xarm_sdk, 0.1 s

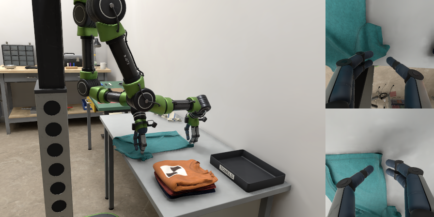R 566 -86 852, 0 4 -100, 1 -100 -4, 27, tips 0 -23 145, 12 22 146, -12 21 147. L 259 -139 859, 0 -3 -100, 1 -100 3, 30, tips 0 24 146, 12 -22 147, -12 -23 147. Base. Camera -106 -1180 1372, 40 88 -27, 92 -40 5
right.set_servo_cartesian([566.4, -86.3, 851.6, -177.5, 0.2, 0.3])
right.set_gripper_position(182)
right.move_thumb(0.0, -22.6, 145.3)
right.move_index(11.5, 21.9, 146.4)
right.move_middle(-11.5, 21.2, 146.6)
left.set_servo_cartesian([258.7, -139.0, 859.5, 178.0, -0.1, 0.3])
left.set_gripper_position(199)
left.move_thumb(0.0, 24.0, 145.7)
left.move_index(11.5, -22.4, 146.7)
left.move_middle(-11.5, -22.9, 146.8)
base.move(0.0, 0.0, 0.0)

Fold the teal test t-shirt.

right.set_servo_cartesian([567.5, -82.0, 840.9, -177.4, 0.0, 0.4])
right.set_gripper_position(185)
right.move_thumb(0.0, -22.5, 145.4)
right.move_index(11.5, 22.1, 146.3)
right.move_middle(-11.5, 21.1, 146.6)
left.set_servo_cartesian([257.6, -148.6, 845.0, 177.7, -0.1, 0.3])
left.set_gripper_position(197)
left.move_thumb(0.0, 23.5, 145.6)
left.move_index(11.5, -22.5, 146.6)
left.move_middle(-11.5, -23.0, 146.8)
